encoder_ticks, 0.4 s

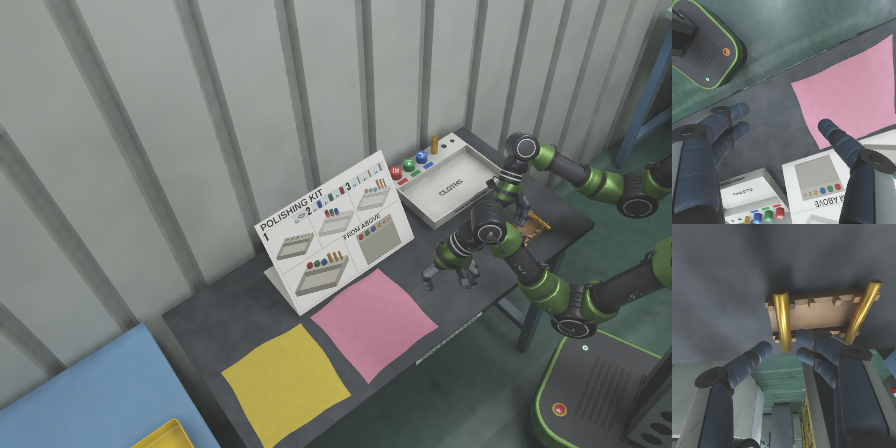R joints -16 16 101 43 -99 148, 481 -2 933, -32 12 -94, -36 -93 0, 26, tips 0 -22 145, 12 21 147, -12 21 147. L joints 11 19 124 -19 -106 -163, 525 342 1061, 0 0 -100, 77 64 0, 76, tips 0 47 146, 12 -46 147, -12 -46 147. Torso joints 635. Base. Camera 252 1103 2321, 38 -49 -78, -84 -53 -8
1870,2227,3192,2539,917,3730,26,0,-22,145,12,21,147,-12,21,147,2173,2266,3458,1835,845,199,76,0,47,146,12,-46,147,-12,-46,147,635,0,0,2048

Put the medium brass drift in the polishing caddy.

1870,2205,3148,2530,967,3682,26,0,-22,146,12,21,147,-12,21,147,2173,2266,3458,1835,845,199,76,0,47,146,12,-46,147,-12,-46,147,635,0,0,2048
